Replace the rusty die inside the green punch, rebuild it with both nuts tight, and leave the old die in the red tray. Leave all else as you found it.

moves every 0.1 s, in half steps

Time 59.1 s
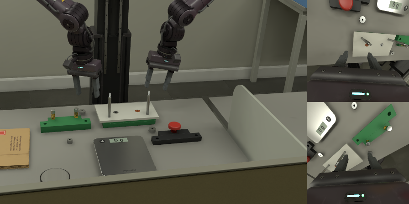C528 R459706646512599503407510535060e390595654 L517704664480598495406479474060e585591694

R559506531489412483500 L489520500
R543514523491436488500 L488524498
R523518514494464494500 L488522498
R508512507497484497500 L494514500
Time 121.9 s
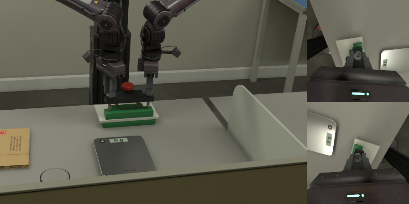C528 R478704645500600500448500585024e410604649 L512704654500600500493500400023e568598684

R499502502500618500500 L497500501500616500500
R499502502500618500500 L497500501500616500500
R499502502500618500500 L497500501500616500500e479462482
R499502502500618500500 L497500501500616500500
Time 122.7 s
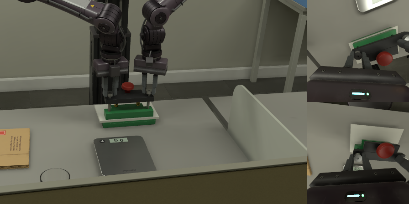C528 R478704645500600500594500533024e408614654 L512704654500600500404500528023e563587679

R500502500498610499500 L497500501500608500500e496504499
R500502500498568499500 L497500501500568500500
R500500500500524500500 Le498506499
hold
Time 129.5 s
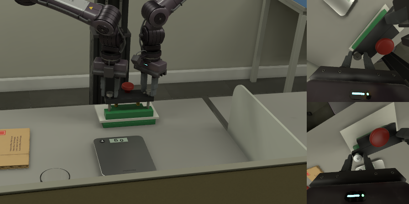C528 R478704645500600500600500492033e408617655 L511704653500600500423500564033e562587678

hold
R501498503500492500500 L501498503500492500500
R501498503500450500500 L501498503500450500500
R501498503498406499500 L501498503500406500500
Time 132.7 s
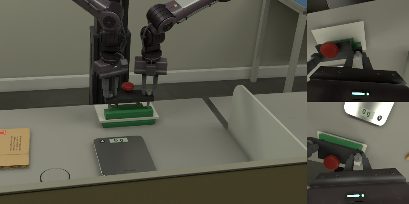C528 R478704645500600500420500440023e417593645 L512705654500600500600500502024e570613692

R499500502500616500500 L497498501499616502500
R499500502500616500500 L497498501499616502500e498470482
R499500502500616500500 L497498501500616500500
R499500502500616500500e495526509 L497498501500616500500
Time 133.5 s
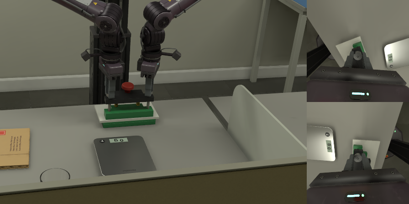C528 R478704645500600500469500595023e410606650 L512705654500600500471500404024e568599684

R501500503500616500500 L497498501500616500500
R501500503500616500500e496522511 L497498501500616500500
R501500503500616500500 L497498501500616500500
R501500503500616500500 L497498501500616500500e477460481
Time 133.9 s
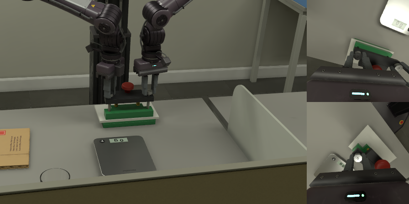C528 R478704645500600500545500590023e409612653 L512705654500600500412500452024e566592681

R500500500500616500500e501506503 L497498501500616500500
R500500500500616500500 L497498501500616500500e486482491
R500500500498616499500 L497498501500616500500e498502499
R500500500498608499500 L497498501500608500500e496502499
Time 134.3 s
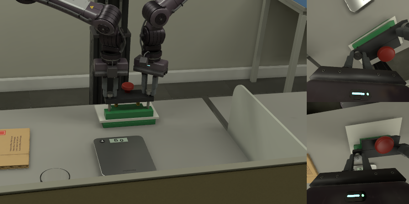C528 R478704645500600500599500512023e408615654 L512705654500600500412500547024e563587679

R500500500500568500500 L497498501500568500500
R500500500500524500500
hold
L497498501500500500500
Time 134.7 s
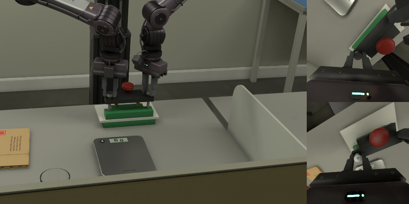C528 R478705645500600500600500492023e408616655 L512705654500600500423500564024e562587679

hold
R500500500500500500510 L497498501500498500510
L497498501500498500508
hold
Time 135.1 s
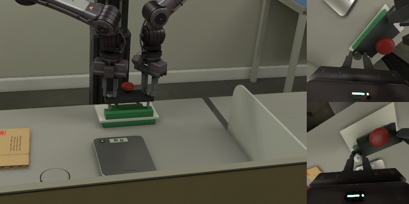C528 R478705645500600500600500491023e408616655 L511705654500600500423500564034e562587679

hold
hold
hold
R501498504498490499500 L501498503500492500500
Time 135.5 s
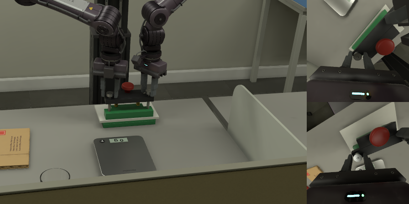C528 R478705644500600500600500492033e408617655 L511705653500600500422500563032e562587678

R501498504498450499500 L501498503500450500500
R499498502500406500500e508476484 L501498503500406500500
R499498502500388500500 L501500504500388500500
R501498503500384500500 L501500503500386500500
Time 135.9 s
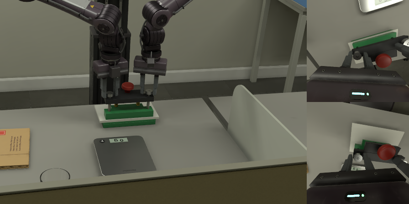C528 R478705645500600500581500558033e408613653 L511705654500600500400500499032e566592681

R501500503500384500500 L501500503500384500500
R499498502499384502500e514472484 L499500502500384500500
R499498504499384502500 L499500502500384500500
R501498503500384500500 L499498502500384500500
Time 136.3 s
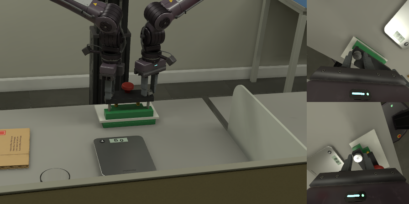C528 R478705645500600500506500600033e410607650 L511705653499600500438500422032e569601685

R501498503500384500500 L501498503501384498500e502530513
R499498502500384500500 L499498502501384498500
R499498502500384500500e515470486 L499500502500384500500
R499498502500384500500 L501500503500384500500
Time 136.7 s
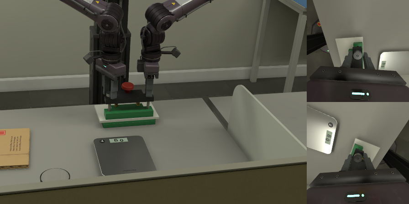C528 R478705645500600500426500567033e412601647 L511705653500600500522500403032e570608689

R499498502500384500500 L501498503500384500500
R501498503500384500500e521468488 L499498502500384500500e497518508
R501498503500384500500 L499500502500386500500e496502499
R499498502500384500500 L499498502498384499500e497496497
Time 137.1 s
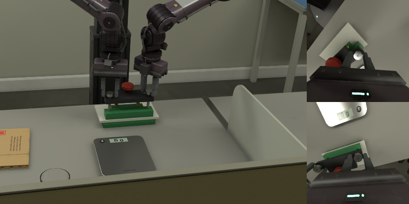C528 R478705645500600500401500485033e416594645 L511705653500600500590500455032e570612691

R499500502500384500500 L499498502500384500500e496502499
R499500502500386500500 L499498502500384500500
R499498502500386500500e514482496 L499498502500384500500
R499498502500392500467e504496499 L501500504500392500467
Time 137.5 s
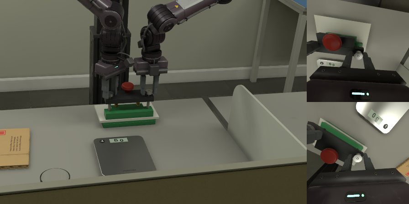C528 R478705645500600500448500414033e420588643 L511704653500600500591500541032e570615693

R499498502500432500500 L499500502500434500500
R499498502 L499500502500478500500
hold
L499498502500500500500
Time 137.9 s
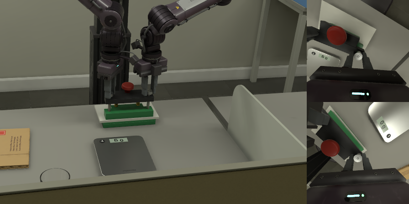C528 R478705645500600500466500406025e420588643 L512705654500600500582500558023e570617694

hold
R499500502500508500500 L497498501500508500500
R499500502500550500500 L497498501500550500500
R499500502500594500500 L497498501500594500500e501476484
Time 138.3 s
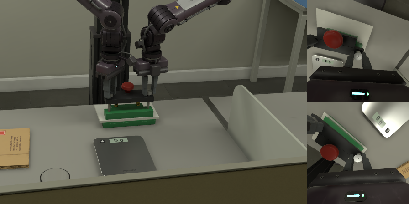C528 R478705645500600500443500418025e419589644 L512705654500600500594500535023e570616694

R499500502500612500500 L497498501500612500500
R499500502500616500500 L497498501500616500500
R499500502498616499500 L497498501500618500500e498468480
R499500502498616499500 L497498501500618500500
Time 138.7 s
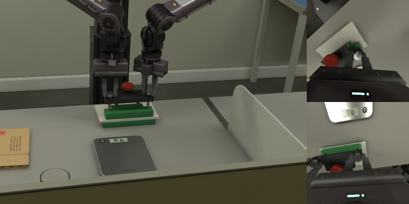C528 R478705645500600500400500492025e414597646 L512705654500600500586500449023e570610690

R499500502500616500500 L497498501500618500500
R499500502500616500500e490526509 L497498501499616502500
R499500502500616500500 L497498501499616502500e492464480
R499500502500616500500 L497498501500616500500
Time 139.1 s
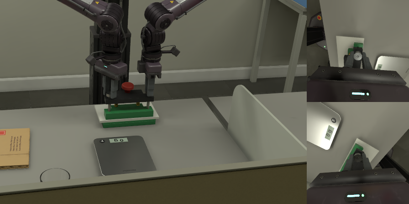C528 R478705645500600500431500572025e412603648 L512705654500600500515500401023e569603686

R499500502498616499500 L497498501500616500500
R499500502500616500500 L497498501500616500500
R499500502500618500500 L497498501500616500500e482462479
R499500502498616499500 L497498501500616500500
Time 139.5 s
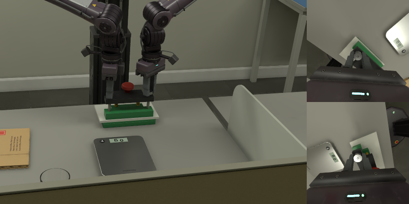C528 R478705645500600500513500599025e409610651 L512705654500600500433500426023e567595682

R499500502498616499500e496520511 L497498501500616500500
R499500502500616500500e500512506 L497498501500616500500
R499500502500616500500e501504503 L497498501500616500500e481474487
R499500502498616499500 L497498501500616500500e486482491
